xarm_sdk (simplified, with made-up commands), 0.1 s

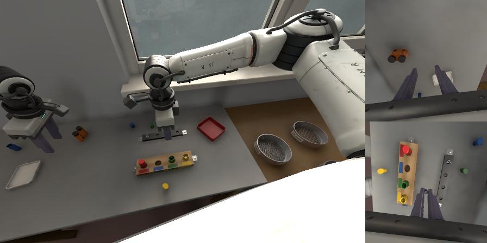R 418 -49 93, 0 0 -100, 99 -12 0, 10. L 515 371 92, 4 33 -94, -99 12 0, 50. Base. Camera 144 -23 493, 62 -19 -76, -30 -95 0
right.set_servo_cartesian([417.8, -49.1, 93.5, 179.7, -0.1, 82.9])
right.set_gripper_position(65)
left.set_servo_cartesian([514.8, 371.4, 91.9, 179.8, 19.2, -97.0])
left.set_gripper_position(333)
base.move(0.0, 0.0, 0.0)

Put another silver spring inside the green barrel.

right.set_servo_cartesian([375.1, -45.1, 91.5, 180.1, 0.0, 83.0])
right.set_gripper_position(52)
left.set_servo_cartesian([514.9, 371.4, 92.0, 179.9, 19.3, -97.0])
base.move(-0.1, 0.0, 0.0)
